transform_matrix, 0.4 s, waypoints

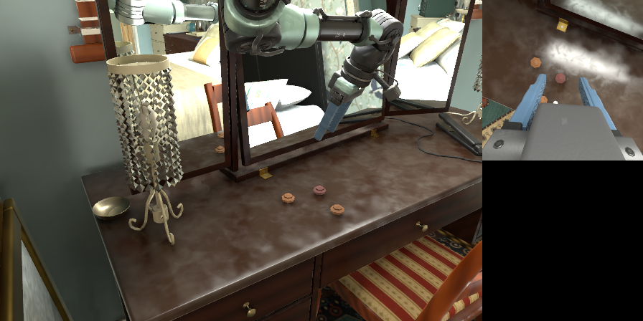R 54 -520 922, 35 -17 -92, -42 -91 0, 52. Camera 31 278 1230, 25 -86 -44, -96 -26 -2
matrix: 0.835 -0.424 0.351 0.054 -0.390 -0.906 -0.166 -0.520 0.389 0.002 -0.921 0.922; gripper: 0.052

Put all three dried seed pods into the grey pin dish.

matrix: 0.835 -0.424 0.350 0.054 -0.390 -0.906 -0.167 -0.520 0.388 0.003 -0.922 0.829
